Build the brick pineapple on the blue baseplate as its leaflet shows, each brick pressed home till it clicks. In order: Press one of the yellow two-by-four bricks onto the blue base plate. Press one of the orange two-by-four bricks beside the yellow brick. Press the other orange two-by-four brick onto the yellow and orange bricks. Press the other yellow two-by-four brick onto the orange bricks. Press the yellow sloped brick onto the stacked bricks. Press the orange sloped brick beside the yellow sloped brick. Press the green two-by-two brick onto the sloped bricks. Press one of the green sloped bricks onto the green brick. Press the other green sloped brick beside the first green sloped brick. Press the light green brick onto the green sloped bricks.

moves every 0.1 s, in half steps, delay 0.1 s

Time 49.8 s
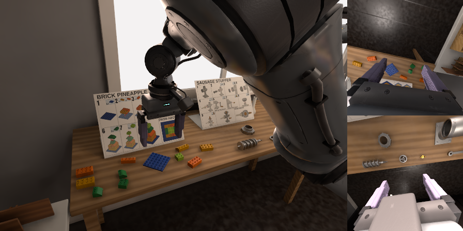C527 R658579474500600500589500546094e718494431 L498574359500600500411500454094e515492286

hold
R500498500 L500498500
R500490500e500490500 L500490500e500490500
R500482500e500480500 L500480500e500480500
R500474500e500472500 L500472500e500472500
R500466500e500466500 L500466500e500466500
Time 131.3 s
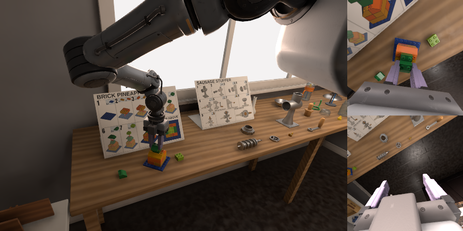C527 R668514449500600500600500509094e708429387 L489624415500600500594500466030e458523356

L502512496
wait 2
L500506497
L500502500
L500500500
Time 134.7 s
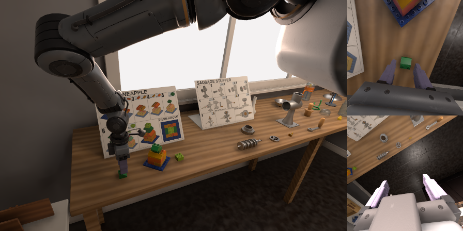C527 R668514449500600500600500509094e708429387 L457638396500600500540500408047e452514345

L497528493
L499536498
L501528502
L500512500
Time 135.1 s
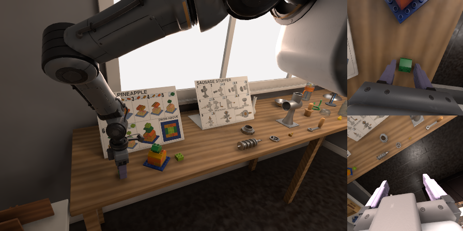C527 R668514449500600500600500509094e708429387 L456644395500600499540499408047e453517346

hold
L500502500
hold
hold
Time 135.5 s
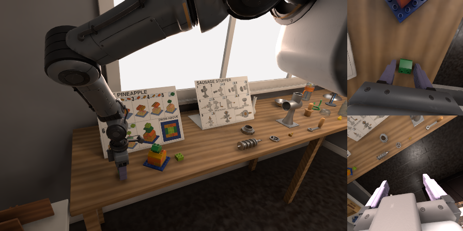C527 R668514449500600500600500509094e708429387 L456645395500600499540499408047e454518347

L500500500501498502460
L500500500500498500460
L500500500500500500460
hold
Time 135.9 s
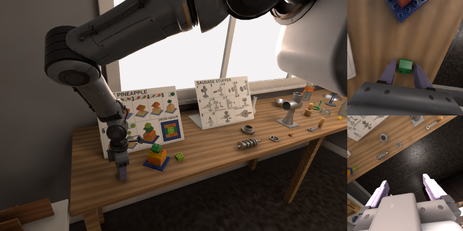C527 R668514449500600500600500509094e708429387 L456645395500600500541500409047e454518347

hold
L502500499500500500464
hold
hold
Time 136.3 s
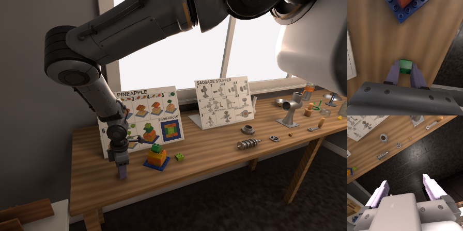C527 R668514449500600500600500509094e708429387 L456645395500600500541500409030e454518347

L500496500
L500480500
L502460503500498500500
L519442518500486500500
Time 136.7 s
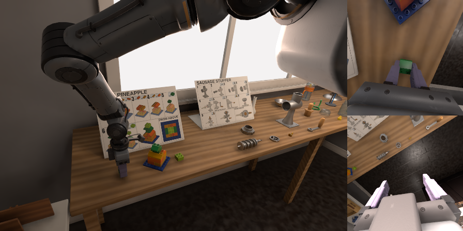C527 R668514449500600500600500509094e708429387 L457642395500600500541500409030e453517346

L542430533500472500500
L554428542499466498500
L556432545499462498500
L560438547500460500500
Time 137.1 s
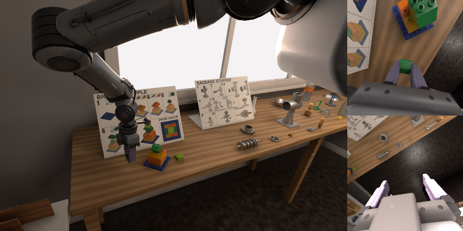C527 R668514449500600500600500509094e708429387 L466627402500600500559500419030e451511346

L564444548500460500500
L571460553500456500500
L573478557500452500500
L566492550499458498500
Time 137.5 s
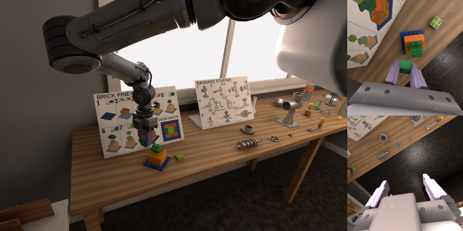C527 R668514449500600500600500509094e708429387 L481616414500600500582500443030e453514352

L550498540500466500500
L534502527500476500500
L522502515500486500500
L511500507500494500500
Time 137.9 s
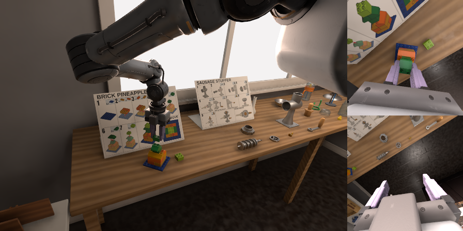C527 R668514449500600500600500509094e708429387 L491615421500600500593500463030e458522360

L504502502500498500500
hold
hold
L500500500
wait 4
L500510500
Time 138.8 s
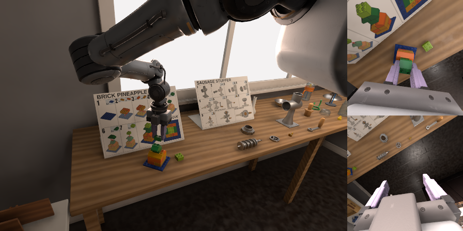C527 R668514449500600500600500509094e708429387 L492616422500600500594500465030e459523361

L500518500500498500500
L500522500
L500522500
L500518500
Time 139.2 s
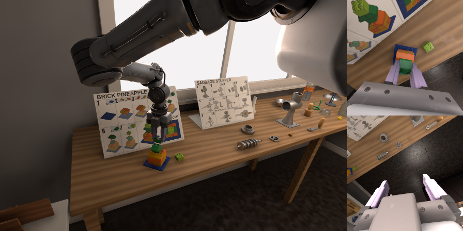C527 R668514449500600500600500509094e708429387 L492619422500600500594500466030e460524361

L499514498
L499510498
L502510499
L502512499
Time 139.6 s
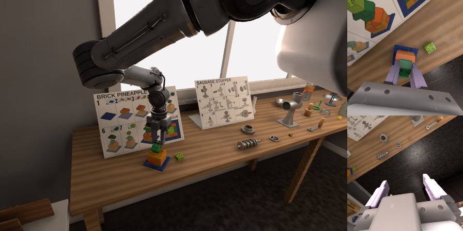C527 R668514449500600500600500509094e708429387 L492622422500600500594500466030e461525361

L499512498
L500512497
L502512496
hold
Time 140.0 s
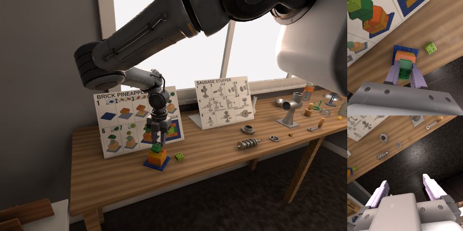C527 R668514449500600500600500509094e708429387 L492624422500600500594500466030e461526361

hold
L500506497
L499500498
hold
L500500500
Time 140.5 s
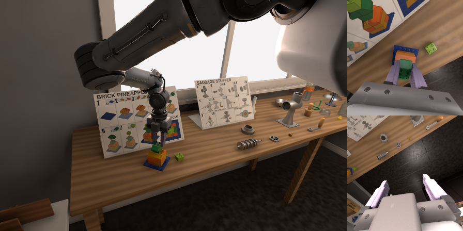C527 R668514449500600500600500509094e708429387 L492624422500600500594500466030e461526361

hold
hold
L500498500500500500517
hold
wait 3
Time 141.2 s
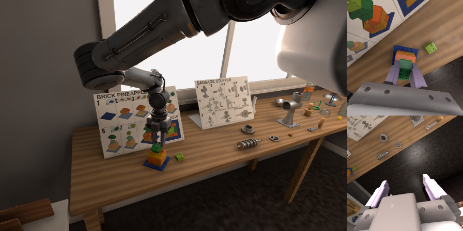C527 R668514449500600500600500509094e708429387 L492624422500600500594500466031e461526361

hold
hold
hold
L500492500
L501476502
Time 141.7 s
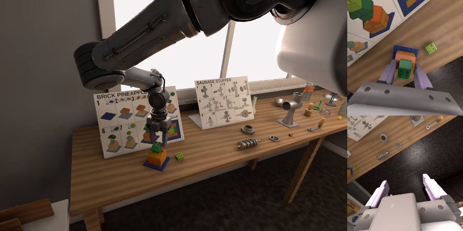C527 R668514449500600500600500509094e708429387 L492624422500600500594500466047e461526361

L517466505500514500500
L546470509500538500500
L567492513500552500500
L574520513500558500500
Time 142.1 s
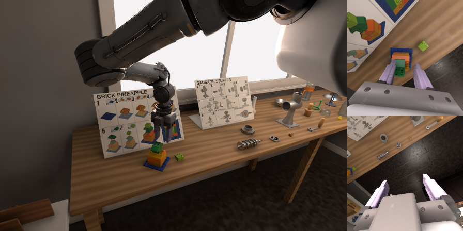C527 R668514449500600500600500509094e708429387 L498618423500600500586500449047e461525363

L567544513500554500500
L554564510500544500500
L542566508500534500500
L532558505500526500500
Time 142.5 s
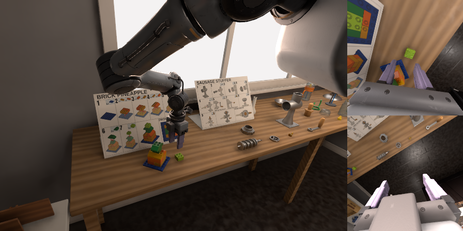C527 R668514449500600500600500509094e708429387 L512629426500600500561500421047e469532370

L522542505500518500500
L515526503500510500500
L508514501500506500500
L503508500
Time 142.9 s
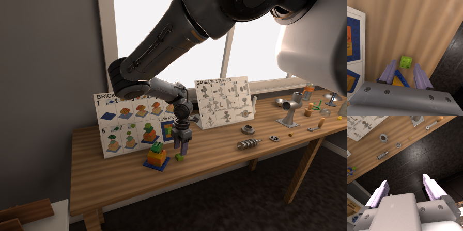C527 R668514449500600500600500509094e708429387 L517637426500600500551500414047e475536374

hold
hold
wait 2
L496506495
L494514492
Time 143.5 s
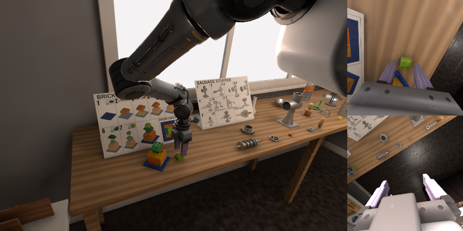C527 R668514449500600500600500509094e708429387 L517638427500600500550500413047e475536374

L495528494
L500536500
L503526500
L502512499
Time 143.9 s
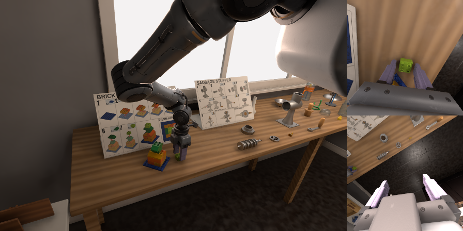C527 R668514449500600500600500509094e708429387 L516644426500600499550500413047e477538373

hold
L500502500
hold
hold
L500500500500502500460
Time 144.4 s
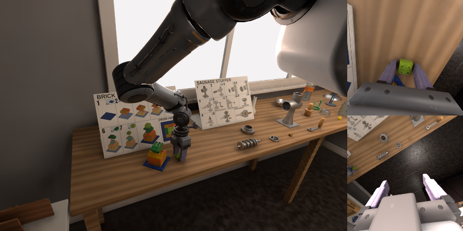C527 R668514449500600500600500509094e708429387 L516645426500600500550500413047e477539373

L500500500500502500460
L500500500500500500460
hold
L500500500500500500465
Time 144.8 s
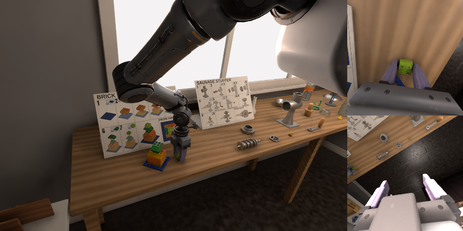C527 R668514449500600500600500509094e708429387 L516645426500600500549500413035e477538373

hold
L500496500
L500480500
L496458498500498500500
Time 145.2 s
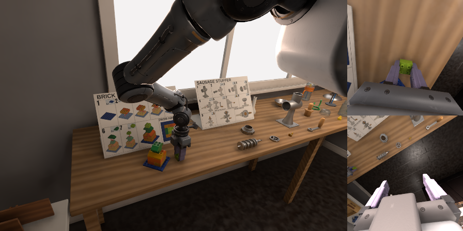C527 R668514449500600500600500509094e708429387 L516645425500600500549500413030e477538373

L482434497500488500500
L471416492500476500500
L461408490500470500500
L457414488500466500500
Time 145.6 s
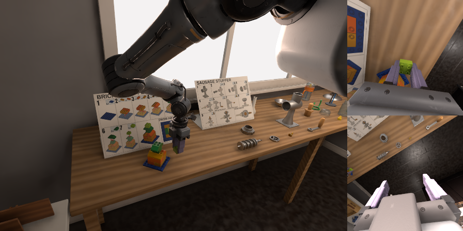C527 R668514449500600500600500509094e708429387 L513631424500600500557500418030e470533371

L443436484497456500500
L430460479497446500500
L431480481500446500500
L443494484500456500500
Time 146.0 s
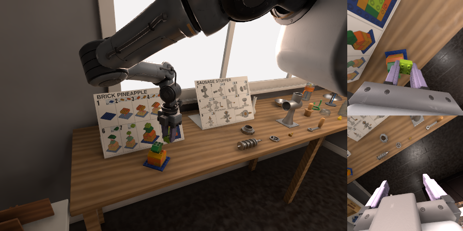C527 R668514449500600500600500509094e708429387 L500616421500600500581500441030e461524364

L463502489500470500500
L475502494500480500500
L486502496500490500500
hold
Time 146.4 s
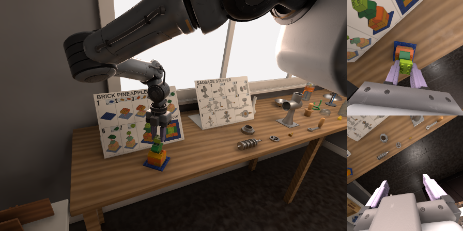C527 R668514449500600500600500509094e708429387 L491616418500600500593500464030e457521359

hold
hold
L500500500
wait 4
L500506500
L500512500
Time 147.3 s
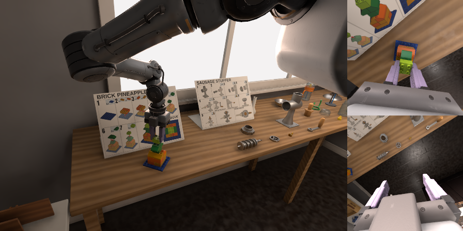C527 R668514449500600500600500509094e708429387 L490616418500600500594500465030e457520358

L502514499
L500512500
L500512500
L500512497
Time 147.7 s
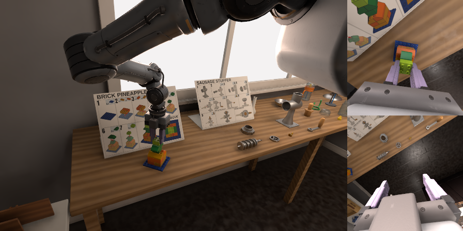C527 R668514449500600500600500509094e708429387 L490618418500600500594500465030e458522359

L502516496
L503518495
hold
L503512495
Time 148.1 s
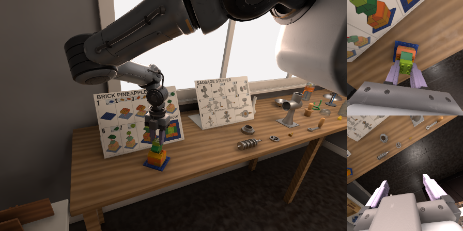C527 R668514449500600500600500509094e708429387 L490619418500600500594500465030e458522358

L502508496
L500502500
L500500500
hold
hold
